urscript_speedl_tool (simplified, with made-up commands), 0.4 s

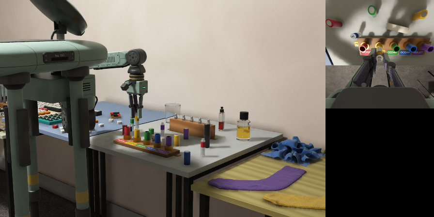R -109 373 1768, 0 100 0, 75 0 -67, 16. Base. Camera 512, 0 19 98, 100 0 0

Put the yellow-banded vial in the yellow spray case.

speedl(in_tool([0.000, 0.000, 0.010, 0.00, 0.00, 0.00]), a=5)
rq_move(255)
set_base([0.000, 0.000, 0.000])
